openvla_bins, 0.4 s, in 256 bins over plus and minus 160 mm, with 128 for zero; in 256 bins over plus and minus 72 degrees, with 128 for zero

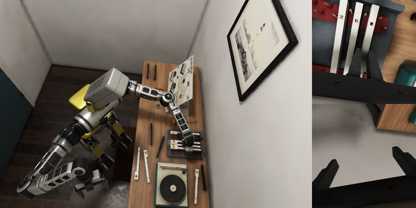R -302 430 980, 12 78 61, 93 -31 20, 110. L 236 320 1420, 15 52 84, -5 85 -52, 11. Base. Camera 1404, 11 -51 -85

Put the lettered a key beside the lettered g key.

128 128 128 128 128 128 255 128 132 135 128 128 128 1 128 128 128
